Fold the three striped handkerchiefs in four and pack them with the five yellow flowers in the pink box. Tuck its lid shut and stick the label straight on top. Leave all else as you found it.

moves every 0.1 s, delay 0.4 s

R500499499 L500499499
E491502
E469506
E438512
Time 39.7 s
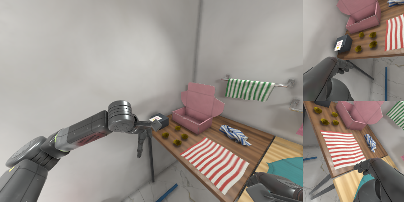C522 R566593286500600500535500594096t515488623i521606624m504606625r487607622l472604602e624575232 L488585339500600500465500406096t515512623i521394624m504394625r487393622l472396602e406565311 E520512

E404518
E375524
E356528
E350529
E358528
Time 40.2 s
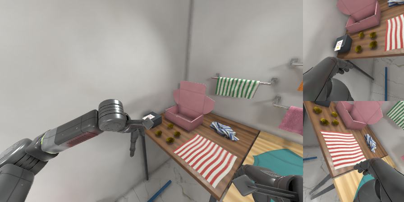C524 R560592292500600500525500597096t515488623i521606624m504606625r487607622l472604602e623574244 L477584337500600500475500403096t515512623i521394624m504394625r487393622l472396602e398565301 E514514

E377524
E406518
E443511
hold
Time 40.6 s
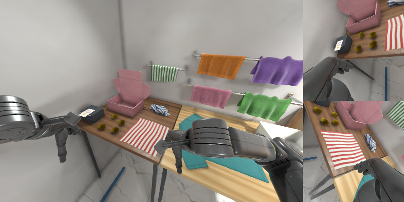C530 R516590315500600500472500596096t515488623i521606624m504606625r487607622l472604602e595572306 L422582310500600500528500404096t515512623i521394624m504394625r487393622l472396602e373562239 E483520

hold
hold
hold
hold
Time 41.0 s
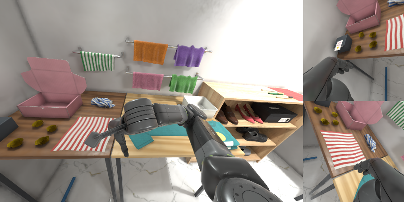C532 R476589314500600500433500574096t515488623i521606624m504606625r487607622l472604602e551570340 L393581269500600500567500426096t515512623i521394624m504394625r487393622l472396602e379561183 E457525

hold
E501500
E513506
E535516
E566530
E596544
E625556
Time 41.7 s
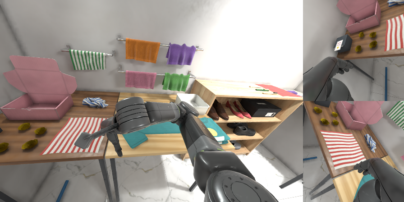C532 R473589313500600500431500572096t515488623i521606624m504606625r487607622l472604602e547570342 L392581266500600500569500428096t515512623i521394624m504394625r487393622l472396602e381561179 E455525

E646566
E661573
E667576
E666575
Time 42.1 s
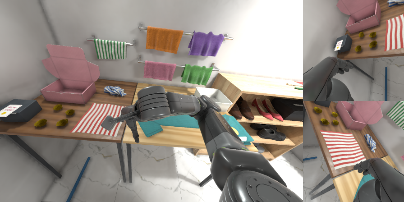C539 R492586318500600500448500585096t515488623i521606624m504606625r487607622l472604602e570568330 L402578289500600500553500415096t515512623i521394624m504394625r487393622l472396602e374559207 E467531

E658571
E640563
E615552
E585539
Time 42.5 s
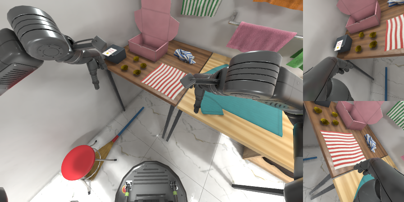C558 R547580308500600500508500600096t515488623i521606624m504606625r487607622l472604602e618561272 L458572338500600500492500400096t515512623i521394624m504394625r487393622l472396602e386552289 E504547

E552524
hold
hold
hold
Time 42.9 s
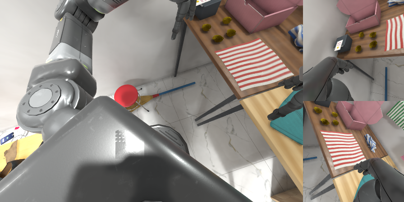C570 R585576271500600500564500577096t515488623i521606624m504606625r487607622l472604602e621557201 L529568347500600500436500423096t515512623i521394624m504394625r487393622l472396602e442548348 E540563

hold
hold
hold
hold
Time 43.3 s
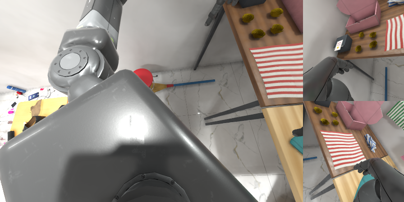C573 R590575257500600500577500564096t515488623i521606624m504606625r487607622l472604602e613557181 L548567341500600500423500436096t515512623i521394624m504394625r487393622l472396602e463548358 E550568

R499495499 L499495499
R499489499e497496501 L498488499e502498497
R498481499501500499500e494491500 L498480499501500499500e502494495
R498475499e492485499 L499474498e502488493
R498471498e493482500 L499472498e504484493
R500472499e493481500 L500471499e503483493
R500475500e493481498 L500475500e501482494
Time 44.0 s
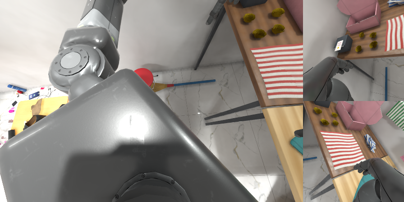C573 R590574257500600500577500564096t515488623i521606624m504606625r487607622l472604602e613557182 L549566342500600500423500436096t515512623i521394624m504394625r487393622l472396602e464548358 E550568

R500477500e493480497 L500477500e500482494
R499477499e494480497 L499478499e499482494
R499477499e494481498 L499476499e500482494
R500477499e494481498 L499477499e500481495
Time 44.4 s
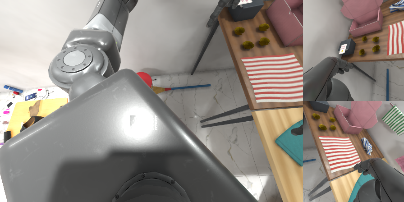C572 R594574260501600501577499564096t515488623i521606624m504606625r487607622l472604602e615560185 L553565345501600500423501436096t515512623i521394624m504394625r487393622l472396602e470552359 E550568

R500479500e494481498 L500479500e500482495
R500478500e495481499 L500478500e500482495
R499479500e495482499 L500479499e500483495
R499479499500500500500e495482499 L499479499e501483495
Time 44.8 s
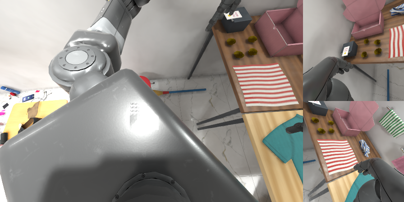C571 R598575263501600501577499564096t515488623i521606624m504606625r487607622l472604602e616562187 L557566348501600500423501436096t515512623i521394624m504394625r487393622l472396602e474555360 E550568

R499478499e495482499 L499479499e501483495
R500477499e495482500 L500476500500500500500e502483495
R500479499e495484500 L500479500e502485495
R500484499e495487499 L500484499e501488495
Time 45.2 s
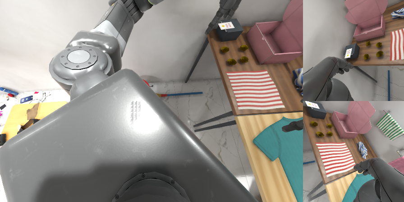C570 R601576266501600500577499564096t515488623i521606624m504606625r487607622l472604602e616564189 L560568350501600500423501436096t515512623i521394624m504394625r487393622l472396602e477557361 E550568

R499490500e495494501 L499491499e502495496
R499496500e497500502 L499496499e502501497
hold
R500499499500500500500 L499498499500500500500
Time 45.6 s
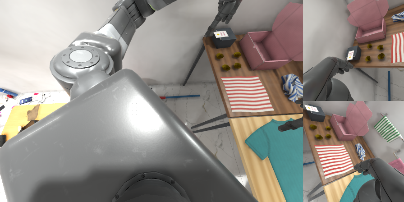C569 R603577267500600500577499564096t515488623i521606624m504606625r487607622l472604602e617567190 L563569352500600500423500436096t515512623i521394624m504394625r487393622l472396602e480560361 E550568

R499498499
L499498499
B500500499
B500500493
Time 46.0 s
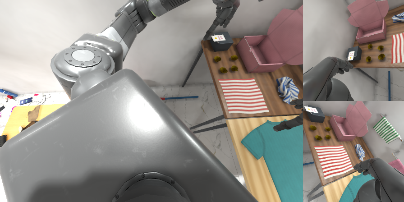C569 R604579268500600500577500564096t515488623i521606624m504606625r487607622l472604602e616570191 L564571353500600500423500436096t515512623i521394624m504394625r487393622l472396602e481564360 E550568

B500500481
B500500466
B500500453
B500500442
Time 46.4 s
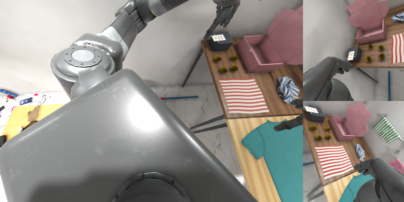C569 R604579268500600500577500564096t515488623i521606624m504606625r487607622l472604602e616570191 L563571353500600500423500437096t515512623i521394624m504394625r487393622l472396602e481564360 E550568

B500500432
B500500426
B500500423
B500500422
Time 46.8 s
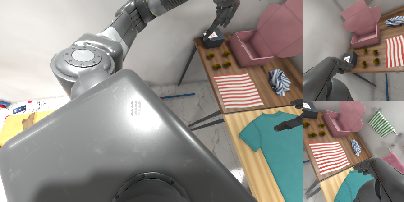C569 R604579268500600500577500564096t515488623i521606624m504606625r487607622l472604602e616570191 L563571353500600500423500437096t515512623i521394624m504394625r487393622l472396602e481564360 E550568

B500500424
B500500431
B500500438
B500500448
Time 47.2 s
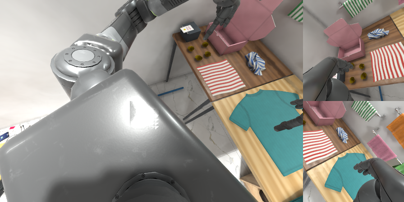C569 R604579268500600500577500564096t515488623i521606624m504606625r487607622l472604602e616570191 L563571353500600500423500437096t515512623i521394624m504394625r487393622l472396602e481564360 E550568

B500500460
B500500474
B500500488
B504504498
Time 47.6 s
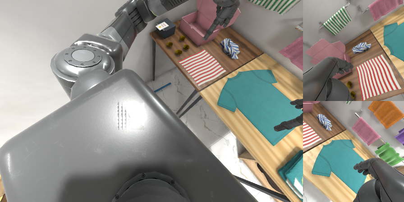C569 R604579268500600500577500564096t515488623i521606624m504606625r487607622l472604602e616570191 L563571353500600500423500437096t515512623i521394624m504394625r487393622l472396602e481563360 E550568

B512511501
B521520501
B530527501
B538534501
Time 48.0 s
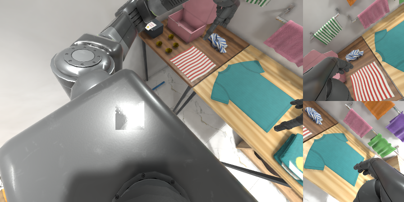C569 R604579268500600500577500564096t515488623i521606624m504606625r487607622l472604602e616570191 L563571353500600500423500437096t515512623i521394624m504394625r487393622l472396602e481563360 E550568

B544540500
B547544500
B550546501
B551546501
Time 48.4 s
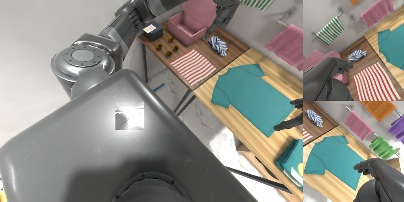C569 R604579269500600501577499564096t515488623i521606624m504606625r487607622l472604602e616570193 L563570353500600501423501437096t515512623i521394624m504394625r487393622l472396602e481564362 E550568

B548544501
B544541501
R499498497500500500500 B539536501
B532529500
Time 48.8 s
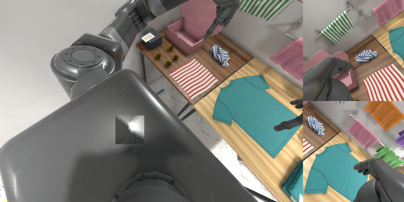C569 R604579268500600500577500564096t515488623i521606624m504606625r487607622l472604602e616570191 L563571353500600500423500436096t515512623i521394624m504394625r487393622l472396602e481564360 E550568

B523521500
B514513500
hold
hold
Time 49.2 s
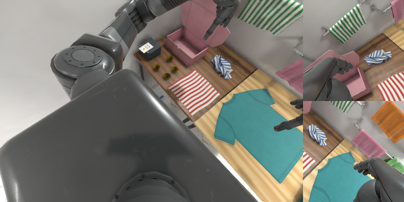C569 R604579267500600500577500564096t515488623i521606624m504606625r487607622l472604602e616570189 L563571352500600500423500437096t515512623i521394624m504394625r487393622l472396602e480563358 E550568

hold
hold
R500500502
hold
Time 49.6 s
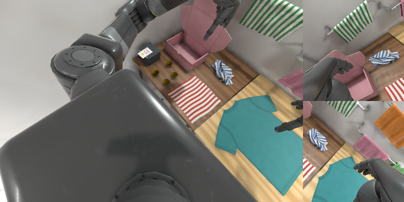C569 R604579267500600500577500564096t515488623i521606624m504606625r487607622l472604602e616570189 L563571351500600500423500437096t515512623i521394624m504394625r487393622l472396602e481563358 E550568

hold
hold
hold
hold
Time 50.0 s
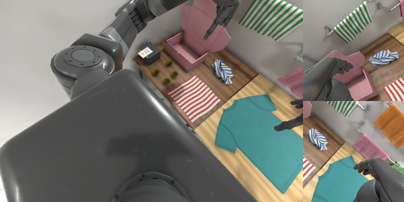C569 R604579268500600500577500564096t515488623i521606624m504606625r487607622l472604602e616570191 L563571353500600500423500436096t515512623i521394624m504394625r487393622l472396602e481563360 E550568

hold
E496497
E477486
E446466
